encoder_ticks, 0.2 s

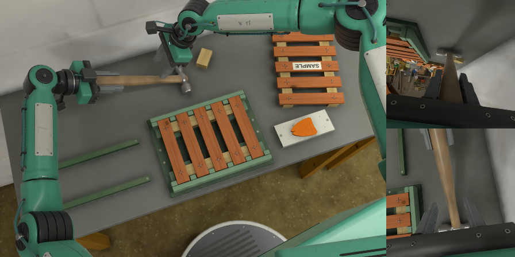R joints 91 22 -112 72 -60 46 -46, 710 -26 129, 6 50 -87, 99 -12 0, 48. L joints 55 22 -45 56 103 -81 99, 724 106 122, -10 -83 -54, 99 -12 1, 32. Torso joints 720. Base. Camera 198 132 1060, 30 -16 -94, -45 -89 0
3081,2294,778,2871,1363,2576,1523,48,2671,2303,1530,2687,3225,1131,3171,32,720,0,0,2048

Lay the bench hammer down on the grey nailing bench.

3079,2290,778,2869,1361,2573,1526,48,2670,2305,1530,2687,3224,1132,3178,22,720,0,0,2048
